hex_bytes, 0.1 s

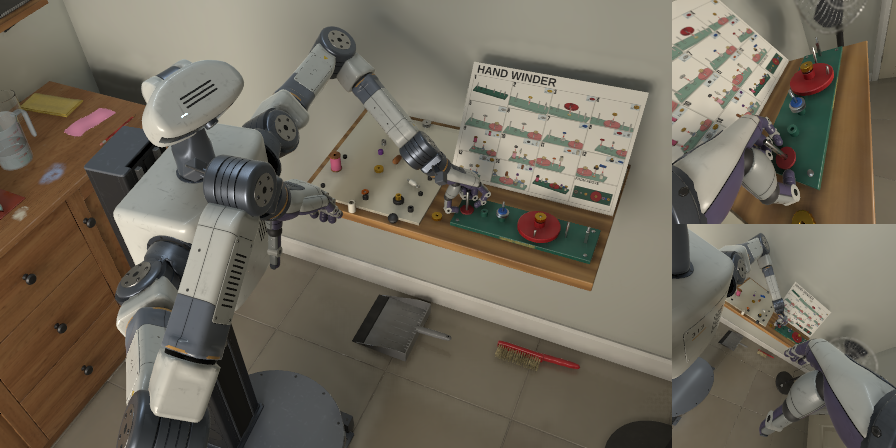R -127 729 722, -1 100 0, 53 0 85, 96, tips 15 -12 123, 21 106 124, 4 106 125, -13 107 122, -28 104 102. L 226 1175 1219, 7 99 -16, -97 3 -22, 25, tips 17 -19 107, 17 -73 108, 6 -45 62, -9 -42 56, -22 -42 50. Base. Camera 1186, -6 70 71, 100 9 0

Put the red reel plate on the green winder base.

80080080080080080000080080080080080080080080080080080080080080080081F80073F800800800BD88007E97FC80080080080080382080480981B800800800800800800
